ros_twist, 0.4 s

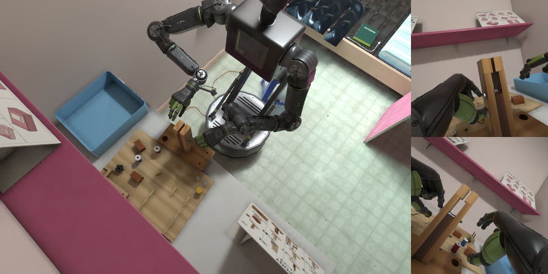R 495 -91 159, 76 10 -65, 64 8 76, 66, tips 15 6 125, 24 87 126, 6 88 126, -10 40 66, -21 39 60. L 523 52 152, 58 -54 -60, -74 -6 -67, 15, tips 15 -25 124, 15 -68 125, 7 -43 74, -10 -40 66, -21 -39 59. Base. Camera 803 362 1261, -27 -24 -93, -67 74 1

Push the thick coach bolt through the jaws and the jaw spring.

right_twist: {linear: {x: 0.000, y: 0.000, z: 0.000}, angular: {x: 0.00, y: 0.00, z: 0.00}}
right_gripper: {position: 0.066}
right_thumb: {thumb_x: 0.000, thumb_y: 0.000, thumb_z: 0.000}
right_index: {index_x: 0.000, index_y: 0.000, index_z: 0.000}
right_middle: {middle_x: 0.000, middle_y: 0.000, middle_z: 0.000}
right_ring: {ring_x: 0.000, ring_y: 0.000, ring_z: 0.000}
right_little: {little_x: 0.000, little_y: 0.000, little_z: 0.000}
left_twist: {linear: {x: -0.001, y: -0.004, z: -0.010}, angular: {x: 0.07, y: -0.43, z: -0.01}}
left_gripper: {position: 0.015}
left_thumb: {thumb_x: 0.000, thumb_y: 0.000, thumb_z: 0.000}
left_index: {index_x: 0.000, index_y: 0.000, index_z: 0.000}
left_middle: {middle_x: 0.000, middle_y: 0.000, middle_z: 0.000}
left_ring: {ring_x: 0.000, ring_y: 0.000, ring_z: 0.000}
left_little: {little_x: 0.000, little_y: 0.000, little_z: 0.000}
cmd_vel: {linear: {x: 0.000, y: 0.000}, angular: {z: 0.000}}
